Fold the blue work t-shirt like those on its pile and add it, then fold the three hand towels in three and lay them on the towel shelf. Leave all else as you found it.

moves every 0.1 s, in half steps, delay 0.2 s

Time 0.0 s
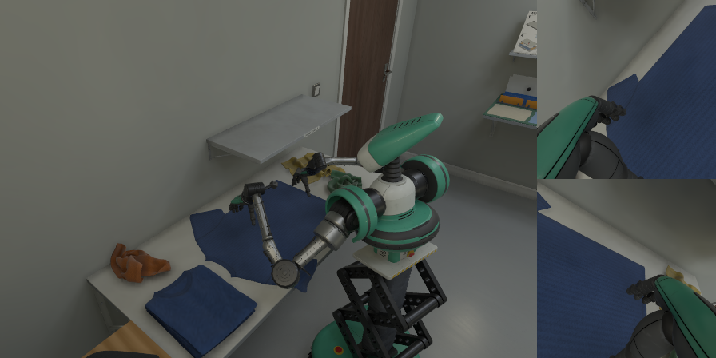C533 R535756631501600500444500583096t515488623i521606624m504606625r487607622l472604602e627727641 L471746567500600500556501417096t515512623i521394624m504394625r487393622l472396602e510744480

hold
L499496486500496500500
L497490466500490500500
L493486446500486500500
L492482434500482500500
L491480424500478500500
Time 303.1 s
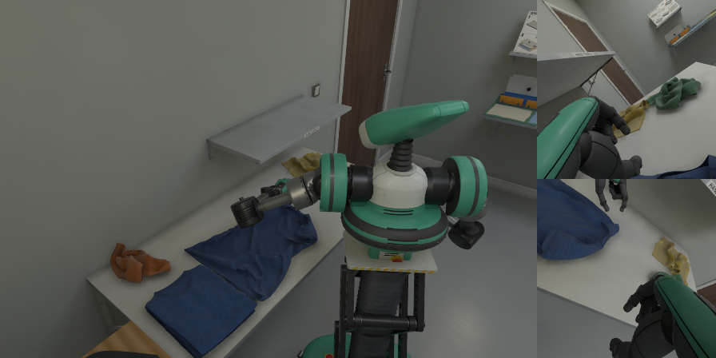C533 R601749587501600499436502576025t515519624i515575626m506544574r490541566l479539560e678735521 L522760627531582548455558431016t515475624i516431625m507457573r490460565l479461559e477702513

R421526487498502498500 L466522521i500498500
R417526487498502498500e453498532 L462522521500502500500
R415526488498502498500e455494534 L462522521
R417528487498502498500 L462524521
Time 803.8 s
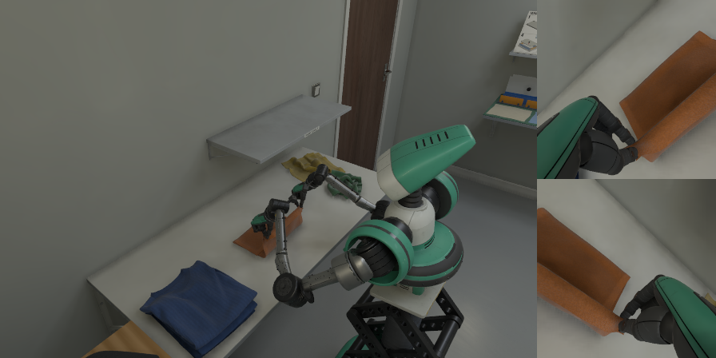C533 R530762608505600497419506558000t512545625i516559626m506545564r490543556l478542551e619755579 L490762557504600496572494431000t514464625i517448626m506455563r490457556l478459551e514740461

hold
hold
hold
hold
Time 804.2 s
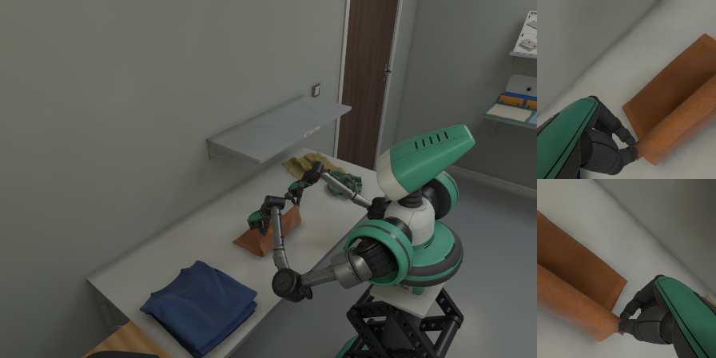C533 R527761610506600496419507558000t512545625i516559626m506545564r490543556l478542551e616753580 L488761559505600495572493431000t514464625i517448626m506455563r490457556l478459551e513739464

hold
hold
hold
hold
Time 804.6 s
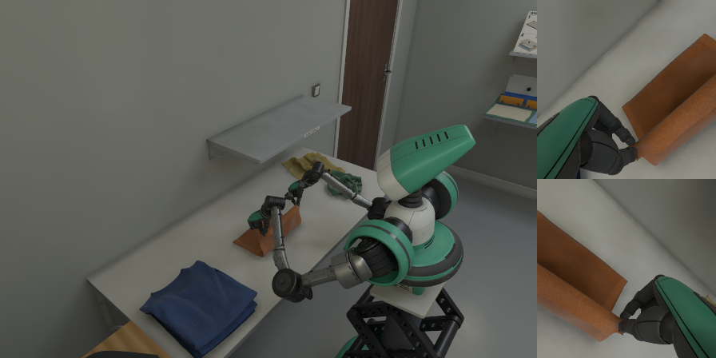C533 R527762610506600496419507558000t512545625i516559626m506545564r490543556l478542551e617753580 L488761559505600495572493431000t514464625i517448626m506455563r490457556l478459551e513739464

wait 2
R487504511498500498500 L487504509498500498500
R476510520496500496500e483478516 L474510518498500496500
R466518527496500496500e482470524 L466518527497500494500
R466524529498500496500e480472518 L464524527496500496500
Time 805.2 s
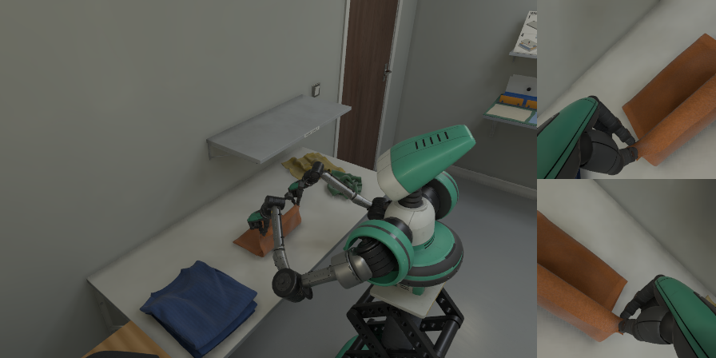C533 R526762610506600496419507558000t512545625i516559626m506545563r490543556l478542551e616753581 L487762559505600495572493431000t514464625i517448626m506455563r490457556l478459551e513739465

R466526527498500496500e475476508 L466526527496500496500
R468526525498500496500e477472508 L468526525
R470526523498500496500e479470514 L470526523498500498500
R472526523e479470510 L470524523498500498500
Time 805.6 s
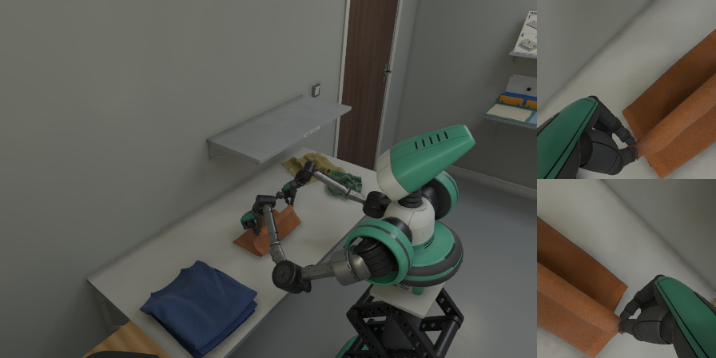C533 R519766616510599493419512558000t512545625i516559626m506545563r490543556l478542551e611747584 L480766565509599492572488431000t514464625i517448626m506455563r490457556l478459551e513737472

R474528522498500498500e476476502 L472526521498500496500
R476524522498500498500 L474524520498500498500
R478528518498500496500 L478526518498500498500
R477526516 L478524518498500498500
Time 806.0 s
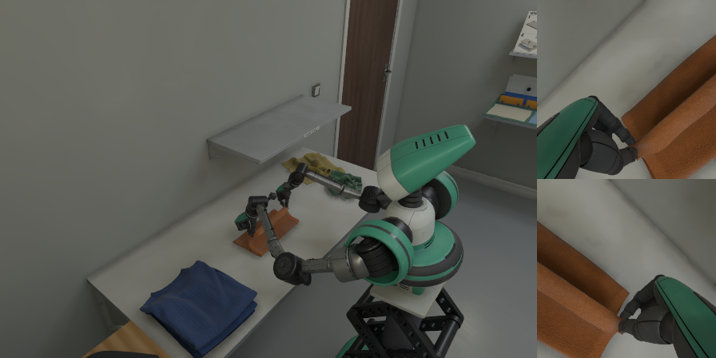C533 R513772620512599491420515558000t512545625i516559626m506545563r490543556l478542551e606740586 L474772570511599490571485431000t514464625i517448626m506455563r490457556l478459551e515734479

R479524516500500498500 L477524516498500498500
R481522516498500498500 L479522516
R483522516498500498500 L481522516498500500500
R483520514 L483520514498500498500
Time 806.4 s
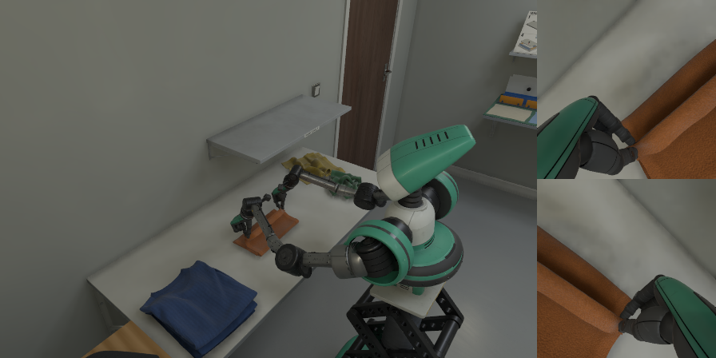C533 R508778625515598489420518557000t512545625i516559626m506545563r490543556l478542551e598734584 L468778574514598487571481432000t514464625i517448626m506455563r490457556l478459551e517731488

R485518513500500498500 L485518511
R487516511 L487516511
R489514509 L489514509
R493512507 L491512507500500500500
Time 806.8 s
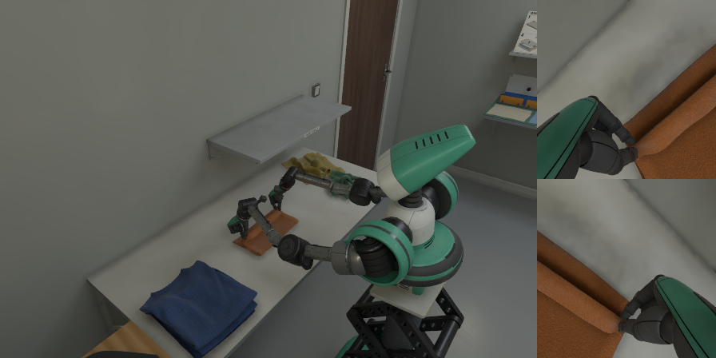C533 R505782628516598488420520557000t512545625i516559626m506545563r490543556l478542551e592726582 L465782577515598486570480432000t514464625i517448626m506455563r490457556l478459551e519726495

R496508504500500500500
L498502502
hold
hold
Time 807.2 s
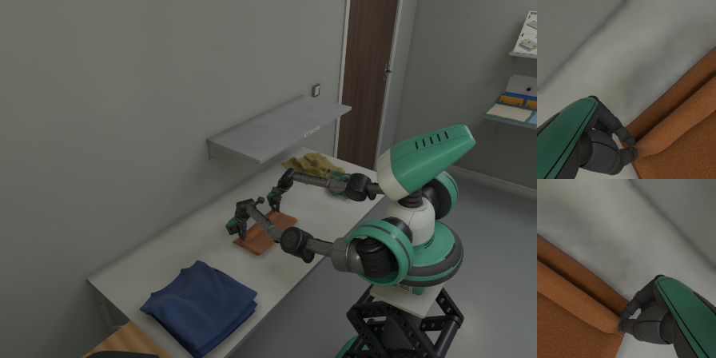C533 R504785629517598488420520557000t512545625i516559626m506545563r490543556l478542551e589721580 L464784578515598486570480432000t514464625i517448626m506455563r490457556l478459551e521724498

R500498502t505525490 L498498500t504474490i505525489
R498498502502500502500t504514495i502484494m500499502r500499502l500499501 L498498502500498502500t503483493i503515493m500501503r500501502l500501501
R496496502t503493499i500500498m500498507r500499503l501499503 L496496504502500504500t502500498i500496499m500501506r500501504l501501503
R496498504502500504500t503480500i499511500m500499509r500498508l501498507 L496496504504500504500t501512499i498482499m500502508r500501506l501502507
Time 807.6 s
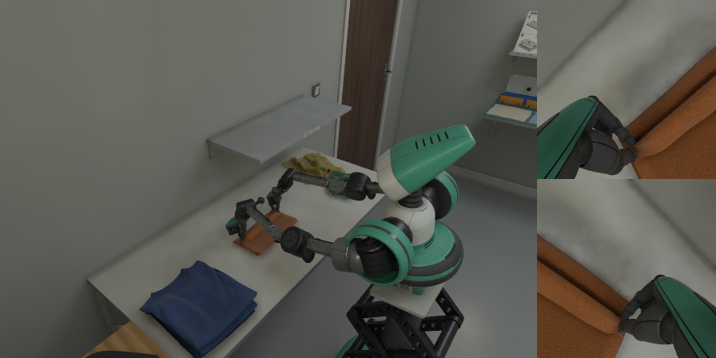C533 R503785629516598488420520557000t512545625i516559626m506545563r490543556l478542551e588720580 L463785578515598486570480432000t514464625i517448626m506455563r490457556l478459551e521724499

R494496503505500506500t503477499i499513500r500499505l501498506 L496496502504500504500t500515500i496480499m500501508r500501505l501501505
R494498503505500506500t501481499i499512501m500500505 L496498502504500504500t500514501i497483500m500500503r500500502
R494496503505500506500t500492500i500504500m500500502r500500502l500499502 L494496505504500504500t500506500i499494500m500500502r500500502l500500502
R494496505t500499500l500500502 L494496505504500504500t500501500m500499502r500500502
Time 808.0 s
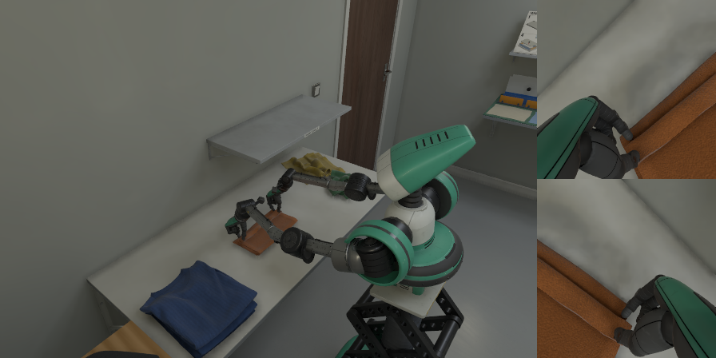C533 R502784630513599491420516558016t515526624i515570626m507544572r490541563l479539558e590723581 L462784579512599489571483432016t515475624i516431625m507457572r490459562l479461557e520725497

R496498504502500504500r500500502 L496496504505500506500i500501500l500500502
R494496505503500506500r500500502 L496498504r500500502
R496498502 L496498502502500504500l500500501
R496496502502500504500 L498496502r500501501
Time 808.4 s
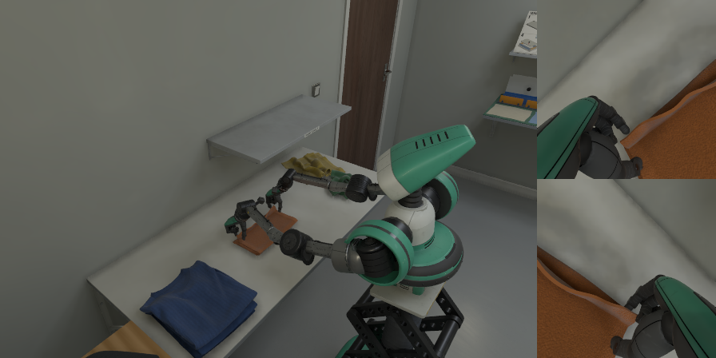C533 R501783631511599492419513558021t515522624i515572625m507544574r490541565l478539559e590724581 L461784580509599491572487431021t515478624i515428625m507456574r490459564l479461558e520726496

R498498500502500502500 L498498500502500502500r500501501
hold
L500500500
hold
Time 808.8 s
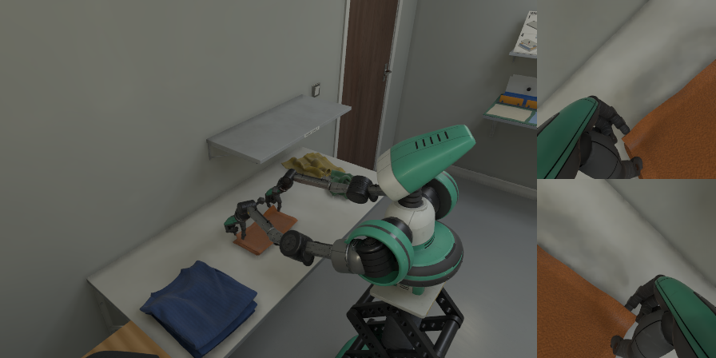C533 R500783631508599494419510558020t515522624i515572625m507544574r490541566l478539560e591725581 L460783581508599493572489431021t515478624i515428625m507456574r490460566l478461559e520726496

L502500500
R504498498 L504498496 B502500500
R507498493 L507500491 B504500500
R511500489 L511500489 B508499500
R515502485 L517502486 B510499500
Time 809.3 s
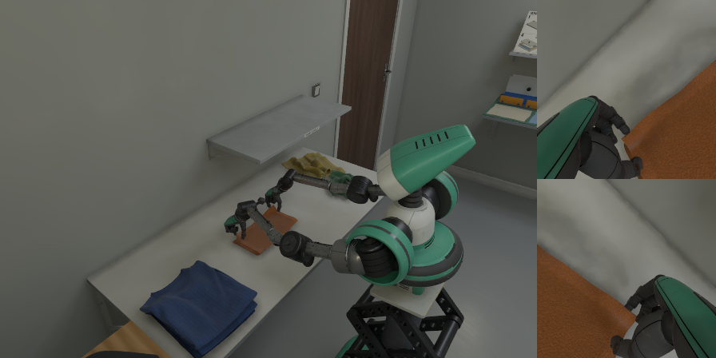C533 R500783631508599494419510558020t515522624i515572625m507544574r490541566l478539560e592728582 L460783580507600493572490431021t515478624i515428625m507456574r490460566l478461559e519728495

R519500484 L519502482 B513499500
R522500482 L520502480 B514499500
R522498480 L522498478 B515498500
R522500478 L522500478 B514498500
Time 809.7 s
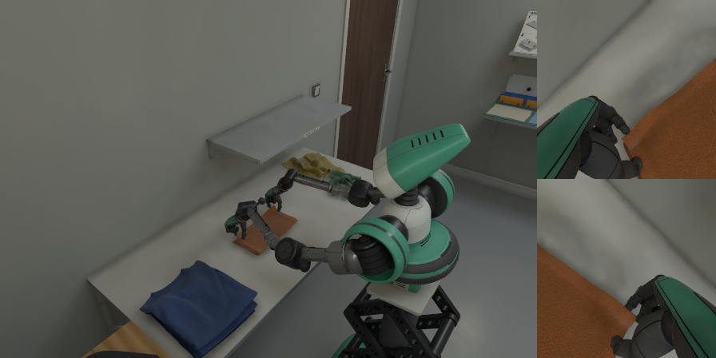C533 R501783631508599494419510558020t515522624i515572625m507544574r490541566l478539560e594734586 L461783580507600493572490431021t515478624i515428625m507456574r490460566l478461559e515732492

R520498480 L520498480 B513499500
R519498482 L519498484 B512499500
R513498487 L515498485 B510499500
R509500489 L509500489 B507499500
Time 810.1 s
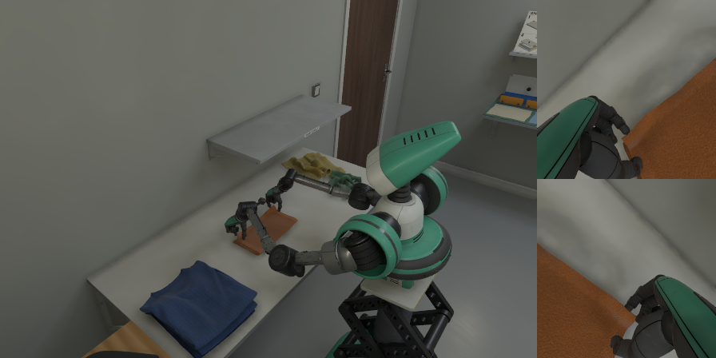C533 R501783631508599494419510558020t515522624i515572625m507544574r490541566l478539560e596741590 L461783580507600493572490431021t515478624i515428625m507456574r490460566l478461559e510737489

R506498495500502500500 L506500495
R504498498
hold
hold
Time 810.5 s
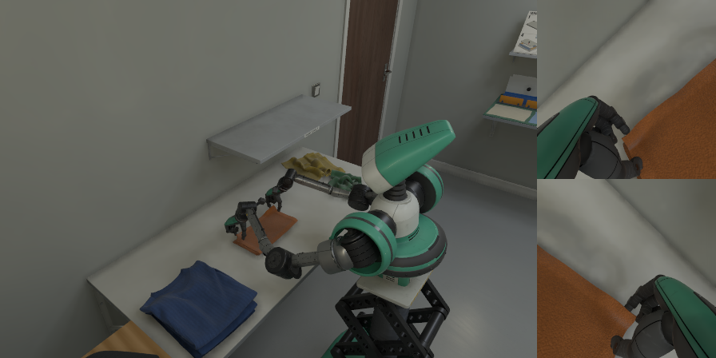C533 R501783631508599494419510558020t515522624i515572625m507544574r490541566l478539560e597743592 L461784581507599493572490431021t515478624i515428625m507456574r490460566l478461559e508738488

hold
hold
hold
hold
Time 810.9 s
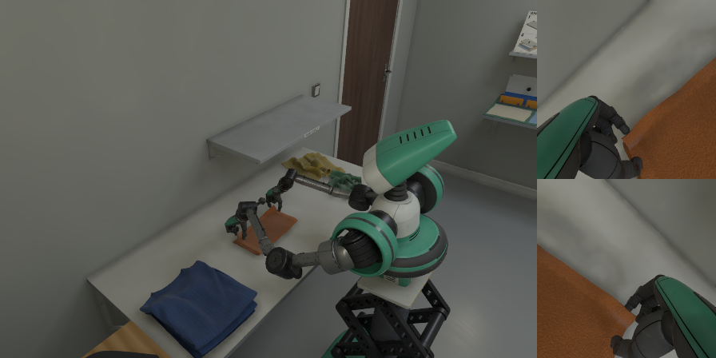C533 R501783631508599494420510559020t515522624i515572625m507544574r490541566l478539560e597743592 L461783580507599493572490431021t515478624i515428625m507456574r490460566l478461559e508738488

R494498503t500499500i500501500 L496498504t500502500i500498500
R489500507t500493500i500507500 L491498509t500508500i500493500
R485500509t500492500i500508500 L489500513
R483500508i500506500 L489502513
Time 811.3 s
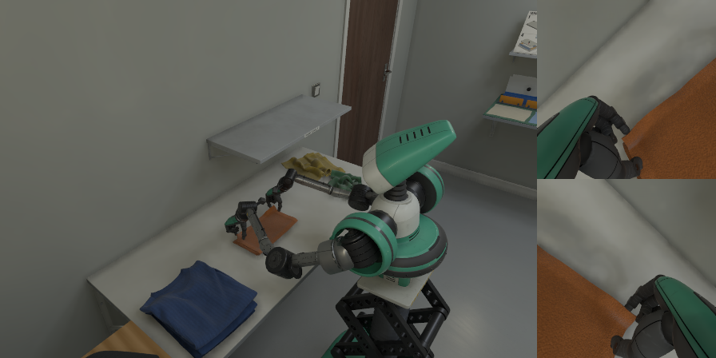C533 R501783631508599494420510559021t515522624i515572625m507544574r490541566l478539560e596743592 L461783581507599493572490431022t515478624i515428625m507456574r490460566l478461559e508738489

R488500505 L493500511t500502500
R494502503 L499502506
R500510498 L502510502
R501516494 L506516499
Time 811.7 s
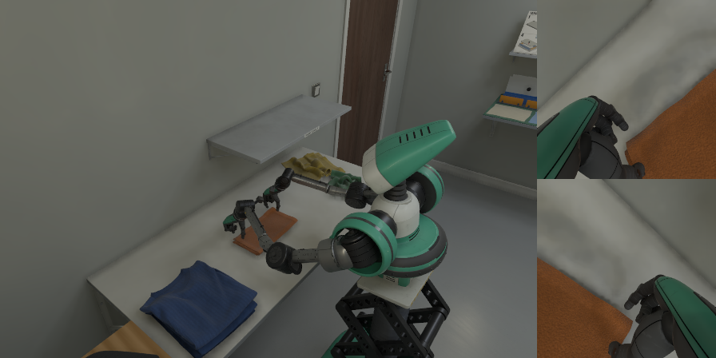C533 R497783633508599494420510559032t515515624i515579626m507544574r490541566l478539560e593740592 L459783583508599493572490431032t515486624i515421625m507456574r490460566l478461559e508736493

R503518494 L506518497
R503516494 L506516497
L504508498
hold
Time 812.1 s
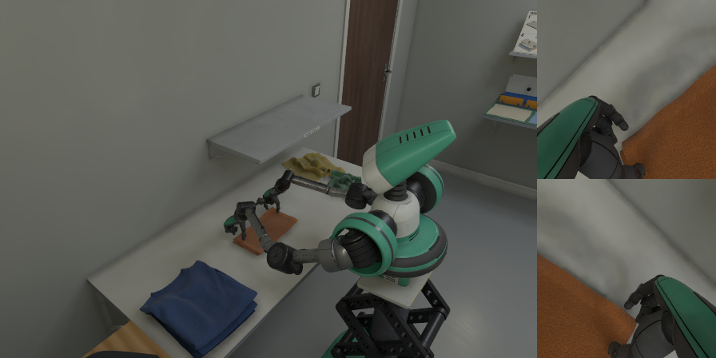C533 R497786632508599494420510559032t515514624i515579626m507544574r490541566l478539560e593741591 L459786584508599493572490431033t515486624i515421625m507456574r490460566l478461559e509737493

hold
hold
R500502500500498500500 L502502500
R500506498 L504506500500502500500
R502508496 L506508499
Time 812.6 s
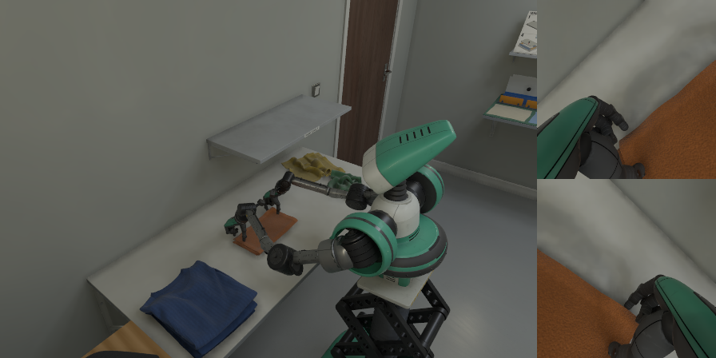C533 R498787632508599494420510559032t515514624i515579626m507544574r490541566l478539560e593741591 L460788583507599493572490431033t515486624i515421625m507456574r490460566l478461559e509738492

R502510496500498500500 L506508497500502500500
R502510496 L506508497
R500508496 L506508499500502500500
hold
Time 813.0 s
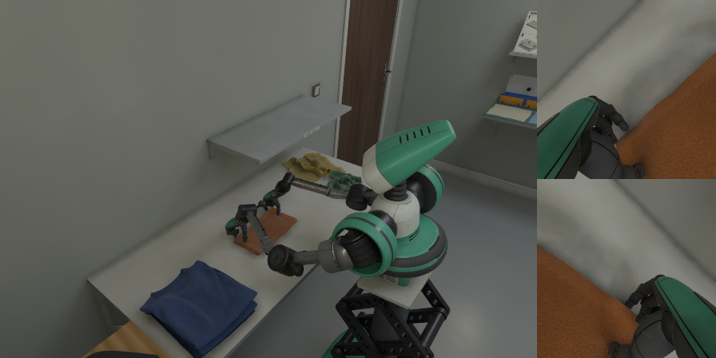C533 R498789631508599494419510557032t515515624i515579626m507544574r490541566l478539560e593742591 L461789583507599493571490430032t515486624i515421625m507456574r490460566l478461559e509739492

R500508498
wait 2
R502508498t501503501i500497500 L500504498t501497500i500503500
R504508498t501505500i500495500 L502504498t501495500i500505500
R506508495t501505500 L502504496
Rt501505500i500495500 L502504496t501496500i500504500
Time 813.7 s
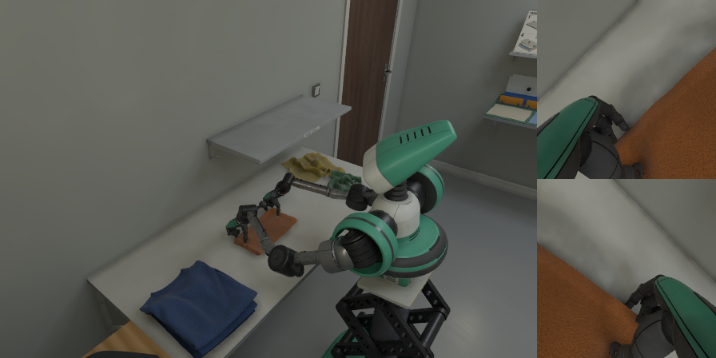C533 R498789631508600494419510557032t514515624i515579625m507544574r490541566l478539560e593742591 L462790583507599493570490430031t514485624i515422625m507456574r490460566l478461559e510739491

R504508498t501504500i500495500 L502506498t501496500i500504500
R504508498t501504500i500495500 L502506498t500496500i500504500
R504508498t501504500i500495500 L502506498i500504500
R504508498i500494500 L502506498t501496500i500504500
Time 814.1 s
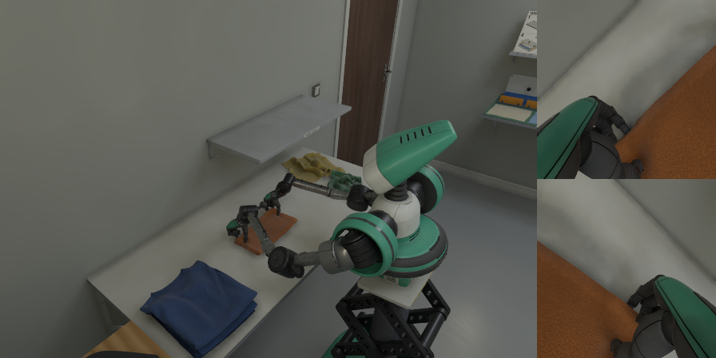C533 R498789630508600494419510557025t513519624i515573625m507544574r490541566l478539560e594743591 L462790582507599493570490430025t515481624i515427625m507456574r490460566l478461559e510740491

R504510500t502504500i500494500 L502506498t501496500i500504500
R504510500t502504500i500494500 L502506496t501496500i500504500
R504510500t502504500i501494500 L502508496t501496500i500504500
R504510498i501494500 L502508498t500496500i500505500
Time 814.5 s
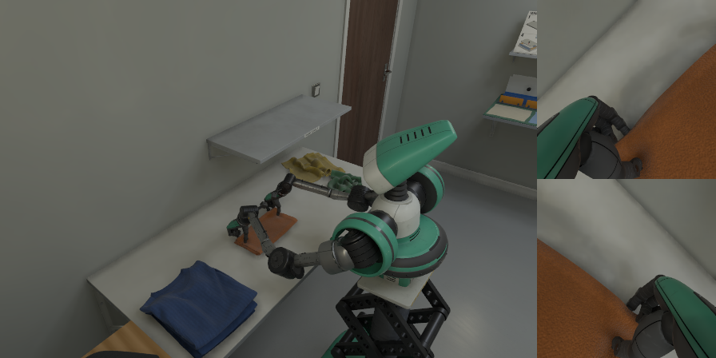C533 R499789630508599494419510557019t513522624i515567626m507544574r490541566l478539560e595743591 L463789582507599493570490430020t514479624i515431625m507456574r490460566l478461559e510740490

R504510498t502504501i501493500 L502508498t500496500i500505500
R504510498t501504501i500493500 L502508498t500496500i500506500
R504510500t502504500i501493499 L502508496t501495500i501506500
R506512499t502506500i501492499 L502510496t501495500i501507500
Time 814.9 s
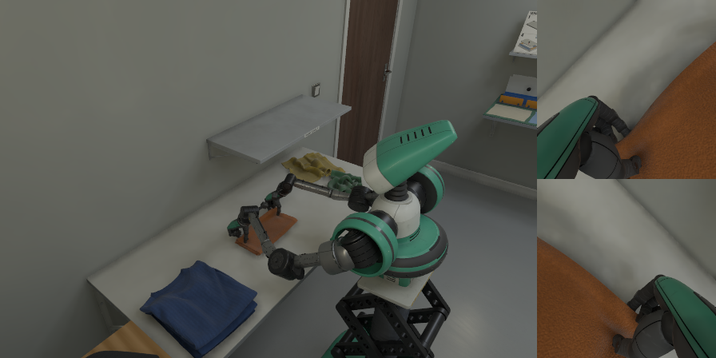C533 R500789629508599494419510557012t513525624i516561626m507544574r490541566l478539560e596744591 L463789581507599493570490430015t514476624i515435626m507456574r490460566l478461559e510740489

Rt502507500i501493499 L502510496t501495500i501508499
R504512498i501494499 L504510496t501494500
R504514498t501501500 Li500502499
R506514497t502513496i502486495m500500499r500500499l501500499 L502512496t500494500
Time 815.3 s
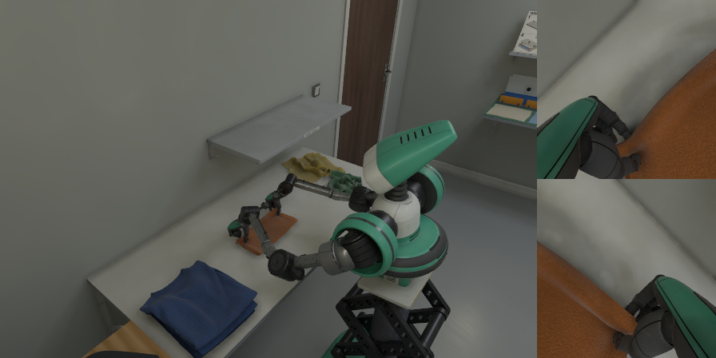C533 R500789629508600494418510557006t514528625i516555626m507544574r490541566l478539560e596745591 L464789581507600493570490430010t514472625i516440626m507456574r490460566l478461559e509741488

Rt503523492i504475490m500500497r500500497l501500497 Lt501493498i501509497
Rt504531488i506468484 Lt502483494i503520493m500501497r500500498l501500498
Rm500500497r500500497l501500497 Lt503474490i505529488m500500497r500500497
Rt505528489m500500497r500500497l501500497 Lt504472489i506529487m500500497l501500497
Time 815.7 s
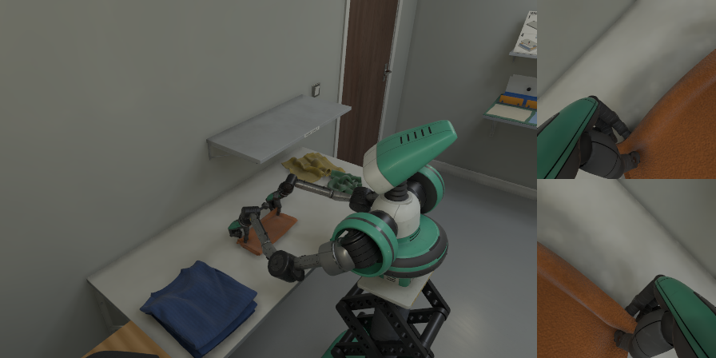C533 R501789628508600494418510557002t513531624i516553626m507544573r490541565l479539559e597745591 L464789580507600493570490430008t514470625i515439626m507456574r490460566l478461559e509741487

Rm500500497 Li505526487m500500497r500500497
Rt505528489m500500497r500500497l500500498 Lm500500497r500500497l501500498
Ri506471485m500500497r500501497l500500498 Lt503472489i505526487m500500497r500500497l500500498
Rt505528489m500500497l500500498 Lm500500497r500500497l500500498
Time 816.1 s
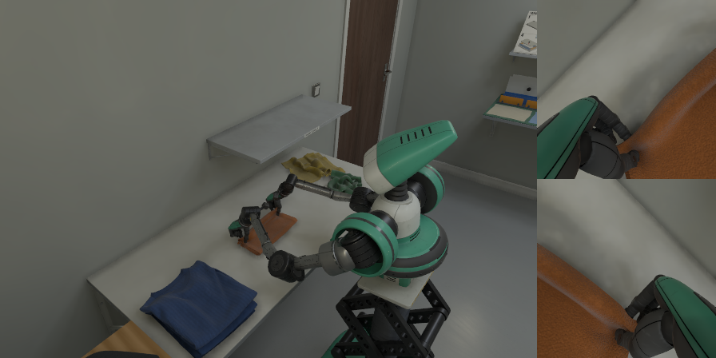C533 R501789628508600494419510557000t513533624i517551626m507544569r490540561l479539555e597745591 L464789580507600493570490430003t515469624i516446625m507456571r490460563l479461556e509741487

Rm500500497r500501497l500501498 L498510498t503471489m500500497l500500498
R502508502m500500497 L500504498i505527487m500500497r500499497l500499498
R502500500500500500500t505529489m500501498r500501498l500501499 L502498498500500502500m500500497l500499498
R504492500502500502500l500501499 L502492498m500500497
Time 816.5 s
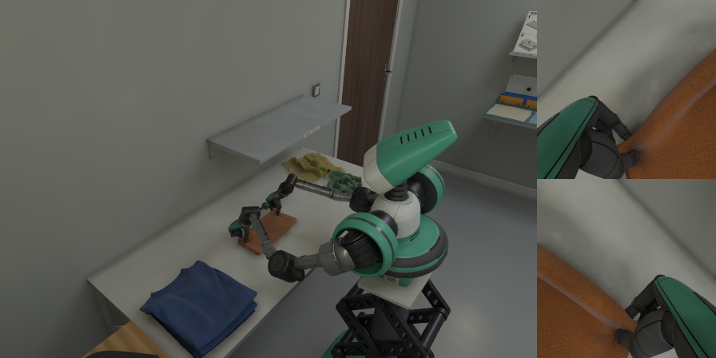C533 R501789628508600494419510557000t513533624i517551625m507544565r490541558l479540553e597745591 L464789580507600493571490430003t515468624i517446625m507456567r490460559l479461554e509741487

R506484497502500504500m500501499r500501499l500501499e519504510 L504484496502500504500t503470488i505528486m500499498r499499499l500499499
R508478495504500504500i506470484r499501499e519502512 L506476495504500504500l500499499
R507472493505500506500 L507472493504500504500
R507470493505500506500 L507470493505500506500t503470488i505528486r500499499l500499499
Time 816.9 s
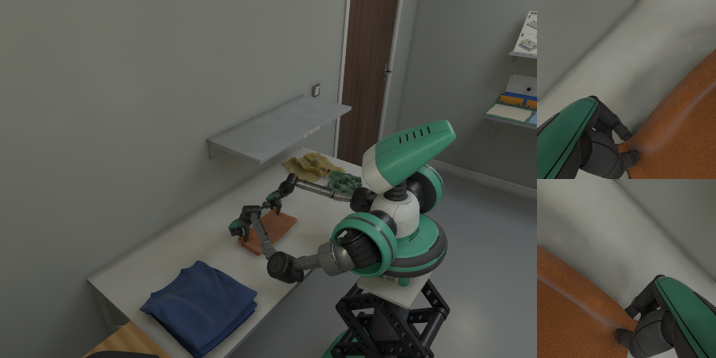C533 R502787628507600495418508557000t513533624i517551626m507545563r490542556l478541551e600746592 L465787580505600494571492430002t515468624i517446625m507455563r490459557l478459552e509742485

R509470493505498508500 L507470493507500505500
R511470491505498508500 L509470491509502507500i505529485r500498499
R513470491505498510500 L511470491509502507500t504469487
R513472491505500510500 L511472491507502507500
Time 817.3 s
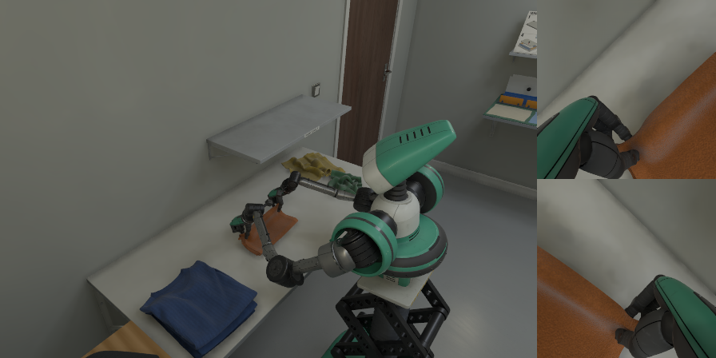C533 R503781627503600499418503557000t513534624i517551626m507545563r489543556l478541551e603748593 L466781579502600498571497430002t515468624i517446626m507455563r490458556l478458551e508742482

R513474491507500509500 L511474491507502507500
R513478489505498508500 L511478489507502507500
R511478489505498506500 L511478491507500505500
R511482491505498506500 L509482491504500504500
